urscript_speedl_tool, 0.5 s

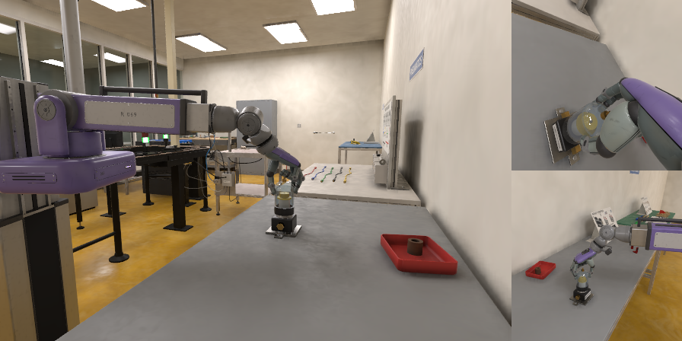R 85 183 867, 0 100 0, 95 0 32, 50, tips 15 14 122, 24 79 123, 7 79 123, -8 29 64, -17 31 57. Base. Camera 312, 0 14 99, 100 1 0

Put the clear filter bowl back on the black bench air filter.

speedl(in_tool([0.001, 0.000, 0.006, 0.00, 0.00, 0.18]), a=5)
rq_move(158)
set_thumb([0.000, 0.000, 0.000])
set_index([0.000, 0.000, 0.000])
set_middle([0.000, 0.000, 0.000])
set_ring([0.000, 0.000, 0.000])
set_little([0.000, 0.000, 0.000])
set_base([0.000, 0.000, 0.000])
